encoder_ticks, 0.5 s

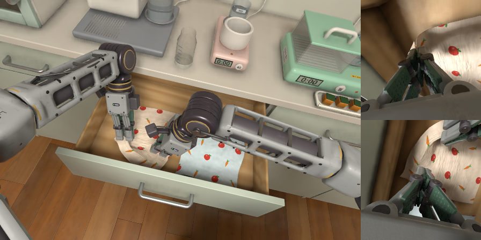R joints 80 -15 -86 68 -100 72 -7, 457 338 773, 1 34 -94, 100 -1 1, 0. L joints 104 64 -120 82 115 -97 -75, 493 455 748, -46 -17 -87, 89 -2 -46, 2. Torso joints 165. Camera 188 304 1354, 55 -1 -83, 18 -98 13
2957,1879,1068,2826,912,2872,1966,0,3228,2779,678,2986,3356,944,1198,2,165

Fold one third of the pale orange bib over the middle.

2943,1876,1058,2817,908,2858,1962,0,3234,2798,680,3008,3344,958,1201,5,165
